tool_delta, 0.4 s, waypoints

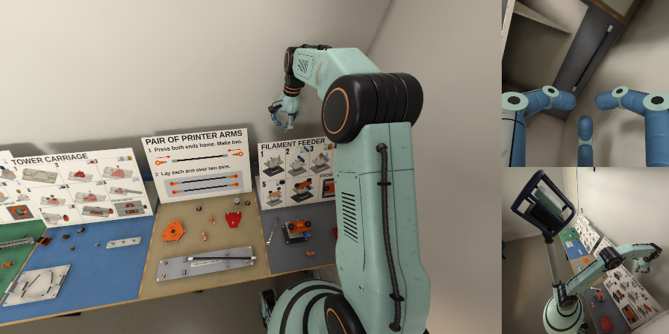R 142 437 590, -2 100 3, -13 -3 99, 25, tips 0 -21 132, 18 10 133, -18 10 133. Base. Head -8 50. Camera 696, 0 77 64, 100 0 0

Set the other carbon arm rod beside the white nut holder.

R498504647500499500501i500500500m500500501 B500500500 E501500
